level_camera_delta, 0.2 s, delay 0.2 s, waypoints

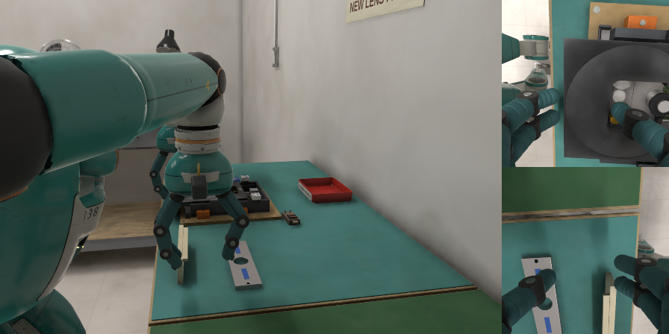R -69 258 509, 0 100 -1, -98 0 -17, 55, tips 0 -37 146, 12 35 147, -12 36 147. L -159 275 844, -2 100 0, 98 2 18, 49, tips 0 34 145, 12 -32 146, -12 -32 146. Base. Camera 324, 0 26 97, 100 0 0

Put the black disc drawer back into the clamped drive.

R500500500500500500499t500500500i500500500m500501500 L504502500500500500499t500500500i500499500m500500500 B499499500
